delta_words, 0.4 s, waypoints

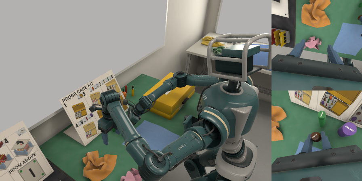R -73 880 949, -61 79 2, -1 -3 100, 26. L -104 705 685, -1 100 0, 59 1 81, 69. Base. Camera 1753, 0 56 83, 100 0 0

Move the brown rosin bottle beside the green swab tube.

R down 28 tipaway 0 close 2 L right 0 tipright 1 B499500500
